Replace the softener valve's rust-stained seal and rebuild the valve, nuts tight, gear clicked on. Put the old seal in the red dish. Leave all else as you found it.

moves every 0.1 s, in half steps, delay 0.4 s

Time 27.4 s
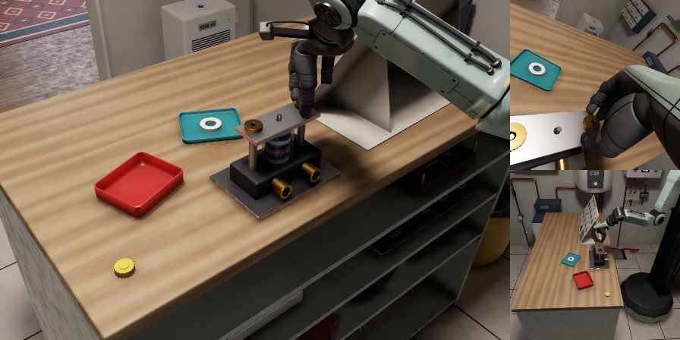C538 R524620453499600500498500600031t520531648i531581650m508581650r487549579e603585384

R500498500500500498500t502514496i498494498m500494497r500500498
R500498498500470500500t503525492i498490496m499489494r500500496
R502498498500442500500t502521494i499491497m500490496
R502498500500424500500t501521494i499490497m500490496r500500497
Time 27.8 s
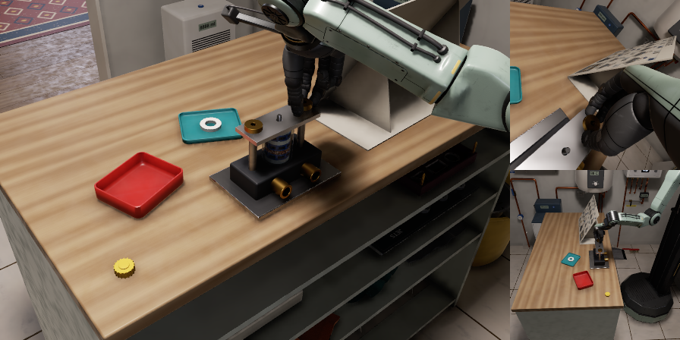C538 R524620453499600500551500586024t519533649i531576650m508576650r487549579e589580388

R502498500500418500500t501524492i498489496m500489495r500500497
R502498500500420500500t502527491i498487496m499487495r500500497
R500498500500424502500t502528490m499486494r500501497
R500498500500430502500r500501497
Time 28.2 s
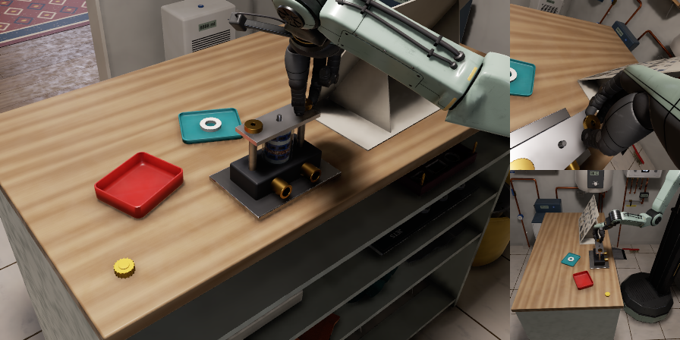C538 R524620453500600500526500596021t520536648i531575650m508575650r487549576e594582387

R502498500502432502500r500501497
R500498500502434502500
R500498500500436502500t501527490r500501498
R500498502500436502500
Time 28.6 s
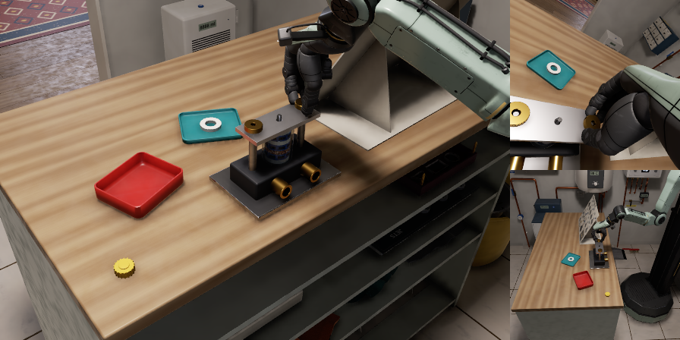C538 R524620453501600499475501597020t520536648i531574650m508575650r487549572e607586383

R500498502500436502500
R500498502500436500500r500501499
R500498502500436500500
R500498502498434500500
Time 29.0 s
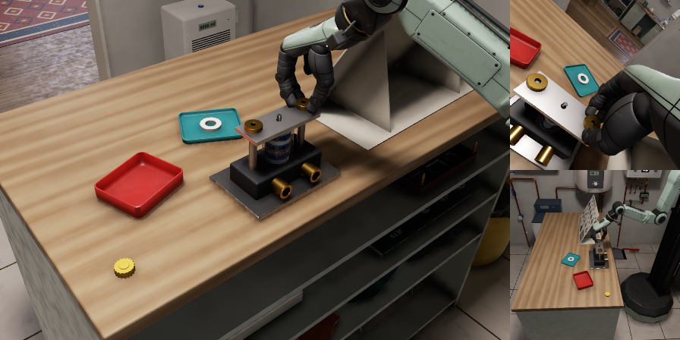C538 R524620453501600500427500568020t520536648i531574650m508575650r487551569e612587382

R500498502498428500500
R498498502498426500500
R498498500498422500500
R498498500498418500500
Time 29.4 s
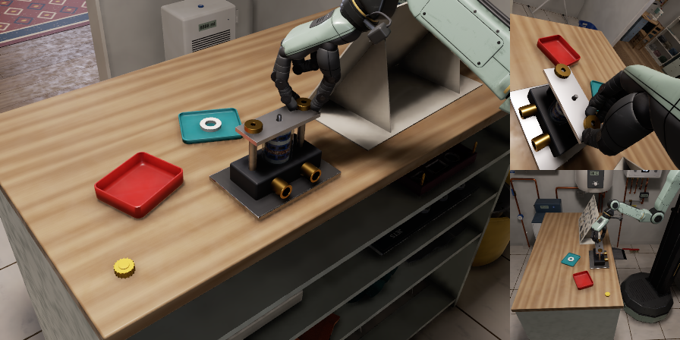C538 R525620453500600501403500525020t520536648i531574650m508575650r487552568e611586387

R498498500498424500500t501517495i499493498m500492497
R498498500498442500500t500503500i500499500m500498500
R498498500498470498500t500499500i500501500m500501500
R498498498498502498500
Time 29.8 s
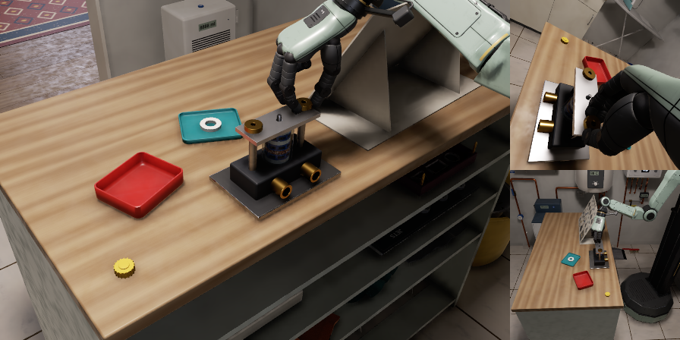C538 R525620453500600501405500468020t520536648i531574650m508575650r487552568e604582399

R500500498500532500500t500500499i500501499m500501499
R500500500500562500500i500501500m500501500
R500500498500580500500t500498499i500504500m500504500
R500500498500580500500t500497500
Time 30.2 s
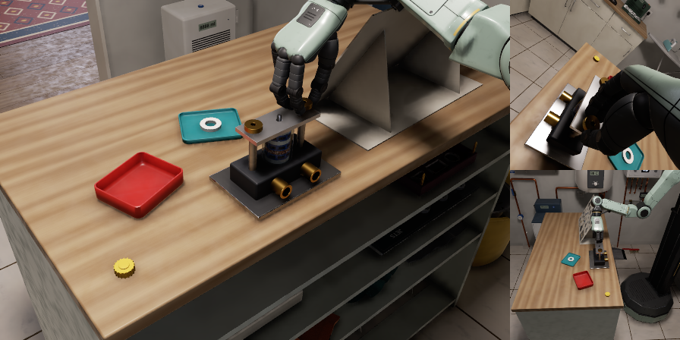C538 R524620453500600500421500438024t520533649i531575650m508576650r487552568e597577409

R500500498500578500500
R500502500500576500500t500500501i500502500r500498504
R500502500502570500500r500499506
R500500500502568500500r500499506
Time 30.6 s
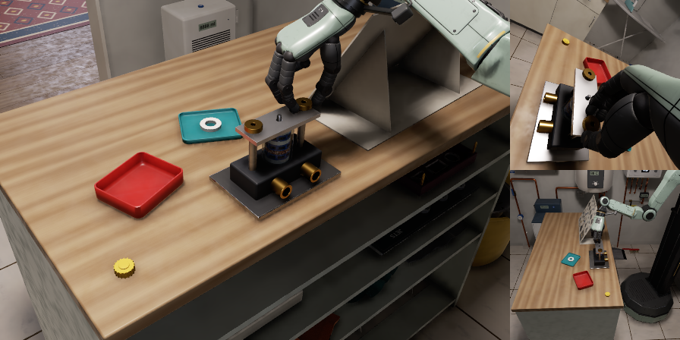C538 R524620453500600500402500481028t520532648i531578650m508579650r487552568e604582400

R500500498502566498500m500501500r500499507
R500502498502564498500
R500500500502564500500r500499504
R500500500500564500500r500499502
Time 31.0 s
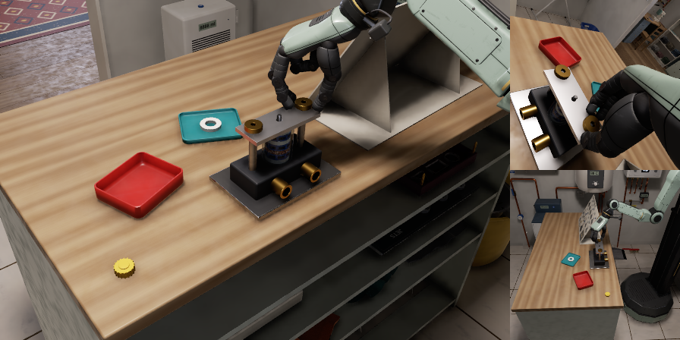C538 R524620453500600499407500536031t520531649i531580650m508581650r487550572e611586388

R500500500500566498500
R500500500500566498500r500500501
R500502500500566498500
R500502500500572498500
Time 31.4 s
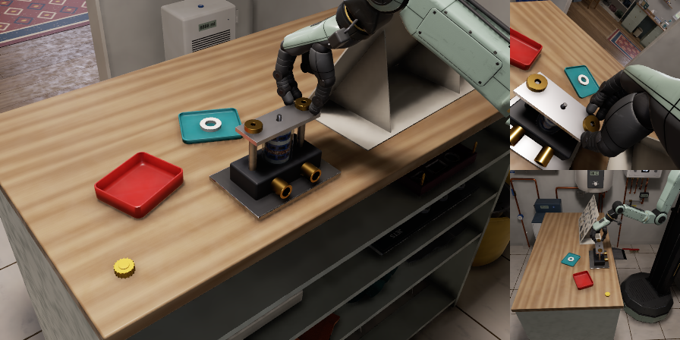C538 R524620453500600500430500572031t520531649i531580650m508581650r487549578e613587382

R498500500500576498500t500501500
R498500500500580498500t500505500i499497500m500496500
R500500500500582498500t500505500i499496500m500493500
R500498500500574498500t500505500m500495500
